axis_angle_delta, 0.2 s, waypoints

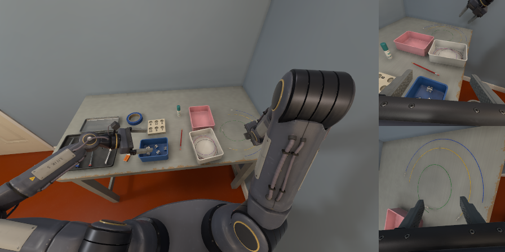R 449 -402 983, 54 -27 -80, -84 -25 -48, 67. L 450 135 1037, 23 -86 -46, -97 -25 -1, 110. Base. Camera 49 -10 1591, 63 -9 -77, -15 -99 0

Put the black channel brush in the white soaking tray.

right position: 0.0 0.3 1.9; rotation: -0.50 -0.87 0.00 6.9
left position: 0.0 0.0 0.0
base: 0.0 0.0 0.0
